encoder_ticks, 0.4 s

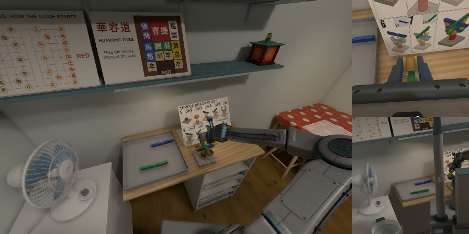R joints 62 61 79 125 -109 35 -120, 599 21 150, 62 25 -75, 37 -93 0, 27. Torso joints 550. Base. Camera 10 155 746, 80 5 -60, 6 -100 0
2758,2738,2949,3469,803,2452,680,27,550,0,0,2048

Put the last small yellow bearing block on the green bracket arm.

2751,2746,2943,3469,783,2459,698,17,550,0,0,2048
